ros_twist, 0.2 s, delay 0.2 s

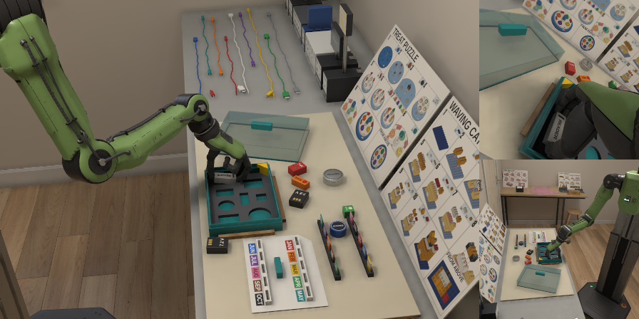R 456 -321 860, -13 10 -99, 74 -65 -16, 52, tips 15 11 124, 24 79 125, 6 79 125, -10 43 55. Base. Camera -444 -1300 1789, 58 60 -55, 69 -72 -5

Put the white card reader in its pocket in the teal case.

twist: {linear: {x: 0.000, y: 0.000, z: -0.002}, angular: {x: 0.00, y: 0.00, z: 0.00}}
gripper: {position: 0.061}
thumb: {thumb_x: 0.000, thumb_y: -0.014, thumb_z: 0.000}
index: {index_x: 0.000, index_y: 0.008, index_z: 0.000}
middle: {middle_x: 0.000, middle_y: 0.013, middle_z: 0.000}
ring: {ring_x: 0.000, ring_y: 0.000, ring_z: 0.000}
cmd_vel: {linear: {x: 0.000, y: 0.000}, angular: {z: 0.00}}
